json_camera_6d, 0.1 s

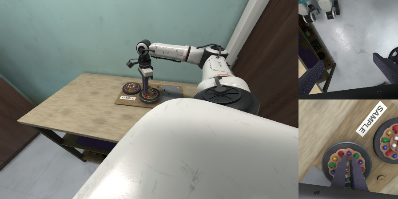R -24 -59 653, 0 73 68, -37 -64 68, 11. L -453 146 -114, 0 73 68, -49 60 -64, 128. Base. Head -61 43. Camera 484, 0 -73 -68
{"right": {"position": [-0.024, -0.059, 0.653], "rotation": [-0.929, 0.253, -0.271, -0.371, -0.635, 0.678], "gripper": 0.011}, "left": {"position": [-0.453, 0.146, -0.114], "rotation": [0.874, 0.331, -0.356, -0.486, 0.595, -0.640], "gripper": 0.128}, "base": [0.000, 0.000, 0.000], "head": [-1.063, 0.749]}

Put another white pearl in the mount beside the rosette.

{"right": {"position": [-0.024, -0.054, 0.658], "rotation": [-0.929, 0.253, -0.272, -0.371, -0.636, 0.677], "gripper": 0.008}, "left": {"position": [-0.453, 0.146, -0.114], "rotation": [0.874, 0.331, -0.356, -0.486, 0.595, -0.640], "gripper": 0.128}, "base": [0.000, 0.000, 0.000], "head": [-1.063, 0.749]}
